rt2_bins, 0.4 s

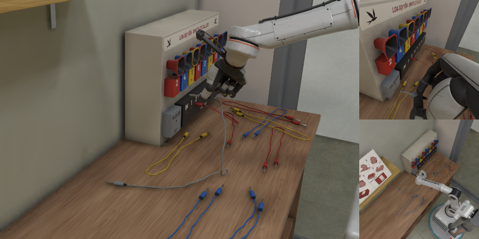R 669 -16 211, 46 5 -89, 8 -100 -1, 0, tips 25 51 154, 27 78 157, 9 64 89, -14 60 79, -31 60 72. Base. Camera 173 1243 684, 39 -84 -37, -90 -43 4

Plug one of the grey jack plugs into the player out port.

0 148 87 68 128 128 126 255 128 128 128 128 128 128 128 128 128 128 128 128 128 128 128 128 128 128
